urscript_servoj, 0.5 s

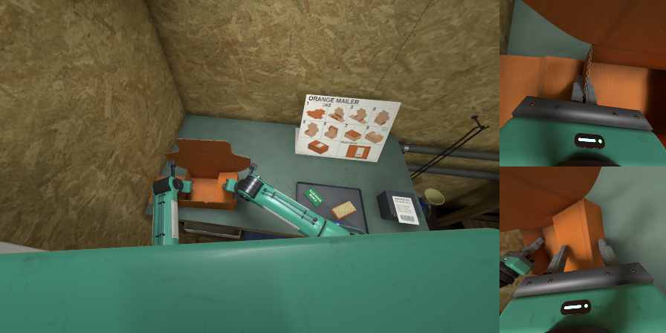R joints 16 12 -54 92 12 -57 68, 503 56 77, 43 38 -82, -11 -88 -46, 62. L joints 0 -5 11 88 8 -59 -25, 562 269 25, 51 -9 -85, -18 -98 -1, 3. Torso joints 925. Base. Head -3 58. Camera 119 -4 852, 54 -3 -84, -5 -100 0
servoj([0.2750, 0.2068, -0.9510, 1.5988, 0.2067, -1.0007, 1.1864]) # right
rq_move(112) # right
servoj([0.0065, -0.0799, 0.1885, 1.5439, 0.1362, -1.0277, -0.4347]) # left
rq_move(249) # left
set_torso([0.925])
set_base([0.000, 0.000, 0.0000])
set_head([-0.0508, 1.0047])

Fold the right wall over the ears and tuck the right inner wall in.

servoj([0.3396, 0.0849, -1.0477, 1.4399, -0.0611, -1.2427, 1.2292]) # right
rq_move(158) # right
servoj([0.0069, -0.0791, 0.1864, 1.5127, 0.1447, -0.9949, -0.4440]) # left
rq_move(255) # left
set_torso([0.924])
set_base([0.000, 0.000, 0.0002])
set_head([-0.0493, 1.0047])
